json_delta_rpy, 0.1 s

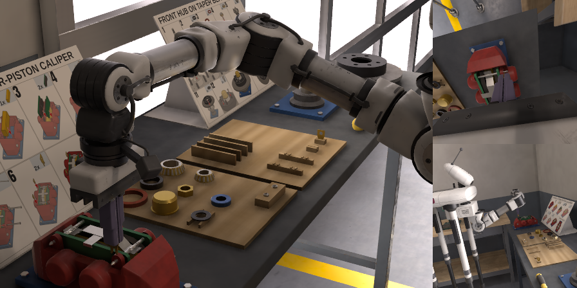R 578 418 1019, 0 0 -100, -11 99 0, 0. Base. Camera -45 1046 1536, 53 -75 -40, -82 -58 0

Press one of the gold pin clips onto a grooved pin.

{}
